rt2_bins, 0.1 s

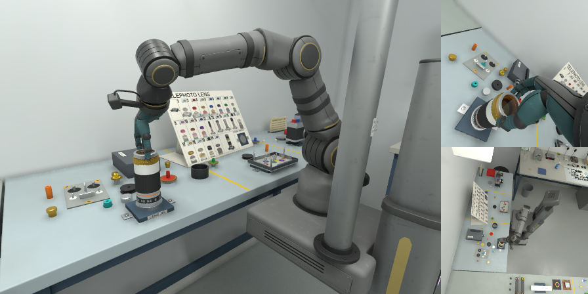R 293 413 152, 0 0 -100, 98 -21 0, 52, tips 15 6 105, 21 71 105, 6 71 105. Base. Camera -223 624 314, 73 -63 -27, -65 -76 2

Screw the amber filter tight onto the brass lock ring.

0 128 128 127 128 128 164 44 127 128 128 127 130 128 128 129 128 128 128 128
